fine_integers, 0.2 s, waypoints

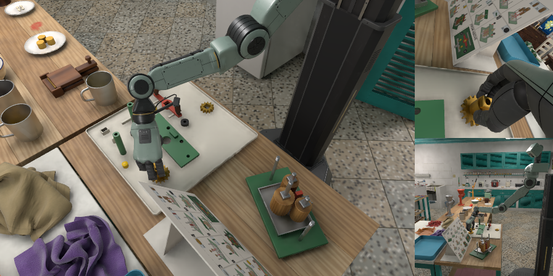R 732 4 53, 0 0 -100, 51 86 0, 22, tips 20 36 148, 31 77 150, 8 77 150, -13 48 72. Base. Camera 885 490 823, -36 -50 -79, -81 58 0
73159,414,5252,-8222,-30312,-34,2214,1980,3566,14827,3105,7656,14994,754,7725,14987,-1322,4849,7213,0,0,0

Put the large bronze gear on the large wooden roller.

73063,530,6840,-8222,-30312,-20,733,2231,6173,13927,2898,6371,14590,739,6477,14513,-1323,4955,6912,-8,0,-1
